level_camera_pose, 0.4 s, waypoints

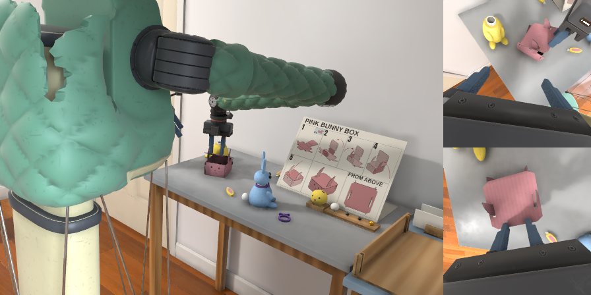R 17 597 1746, 0 100 0, 96 0 -29, 34. L -143 545 1838, 57 82 3, 5 0 -100, 110. Camera 707, 2 32 95, 100 -6 0
R504649686500600500596500471034 L464636709557582503505500400110

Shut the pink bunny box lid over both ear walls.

R504658684500600500596500471034 L464636709557582503505501400110
